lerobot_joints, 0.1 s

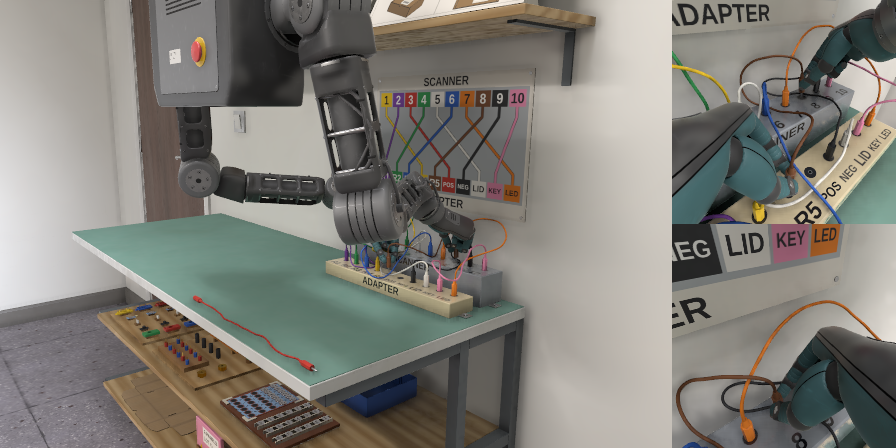R joints 3 12 -34 97 -28 -61 106, 537 -103 112, 43 37 -82, 65 -76 0, 0, tips 15 36 124, 16 58 125, 7 44 66, -10 42 59. L joints 2 18 -28 91 52 -48 -1, 436 30 76, -24 -52 -82, -91 41 1, 0, tips 15 -36 125, 16 -58 126, 7 -44 66, -10 -42 58. Torso joints 527. Base. Camera -510 -971 444, 60 77 -20, 79 -61 0
{"right_j1.pos": 2.9, "right_j2.pos": 11.9, "right_j3.pos": -33.9, "right_j4.pos": 96.6, "right_j5.pos": -27.6, "right_j6.pos": -60.6, "right_j7.pos": 106.0, "right_grip.pos": 0, "right_thumb_x.pos": 15.1, "right_thumb_y.pos": 36.1, "right_thumb_z.pos": 124.3, "right_index_x.pos": 15.9, "right_index_y.pos": 58.3, "right_index_z.pos": 125.2, "right_middle_x.pos": 6.7, "right_middle_y.pos": 44.3, "right_middle_z.pos": 66.0, "right_ring_x.pos": -9.9, "right_ring_y.pos": 42.2, "right_ring_z.pos": 59.0, "left_j1.pos": 2.1, "left_j2.pos": 17.8, "left_j3.pos": -27.6, "left_j4.pos": 91.3, "left_j5.pos": 52.4, "left_j6.pos": -48.0, "left_j7.pos": -0.7, "left_grip.pos": 0, "left_thumb_x.pos": 14.9, "left_thumb_y.pos": -36.0, "left_thumb_z.pos": 125.1, "left_index_x.pos": 15.6, "left_index_y.pos": -58.1, "left_index_z.pos": 126.4, "left_middle_x.pos": 6.6, "left_middle_y.pos": -43.7, "left_middle_z.pos": 65.7, "left_ring_x.pos": -9.9, "left_ring_y.pos": -41.7, "left_ring_z.pos": 58.2, "t1.pos": 526.5, "forward.pos": 0.0, "left.pos": 0.0, "turn_left.pos": 0.0}

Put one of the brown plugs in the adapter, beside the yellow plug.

{"right_j1.pos": 2.9, "right_j2.pos": 12.0, "right_j3.pos": -33.9, "right_j4.pos": 96.5, "right_j5.pos": -27.5, "right_j6.pos": -60.6, "right_j7.pos": 106.0, "right_grip.pos": 0, "right_thumb_x.pos": 15.5, "right_thumb_y.pos": 42.5, "right_thumb_z.pos": 122.7, "right_index_x.pos": 16.3, "right_index_y.pos": 52.5, "right_index_z.pos": 123.5, "right_middle_x.pos": 6.6, "right_middle_y.pos": 44.5, "right_middle_z.pos": 66.1, "right_ring_x.pos": -9.9, "right_ring_y.pos": 42.2, "right_ring_z.pos": 59.1, "left_j1.pos": 2.1, "left_j2.pos": 17.6, "left_j3.pos": -27.7, "left_j4.pos": 90.5, "left_j5.pos": 52.7, "left_j6.pos": -47.5, "left_j7.pos": -1.3, "left_grip.pos": 0, "left_thumb_x.pos": 15.2, "left_thumb_y.pos": -44.7, "left_thumb_z.pos": 122.7, "left_index_x.pos": 16.6, "left_index_y.pos": -49.0, "left_index_z.pos": 123.5, "left_middle_x.pos": 6.6, "left_middle_y.pos": -43.8, "left_middle_z.pos": 65.9, "left_ring_x.pos": -10.0, "left_ring_y.pos": -41.6, "left_ring_z.pos": 58.3, "t1.pos": 526.5, "forward.pos": -0.1, "left.pos": -0.1, "turn_left.pos": 0.0}
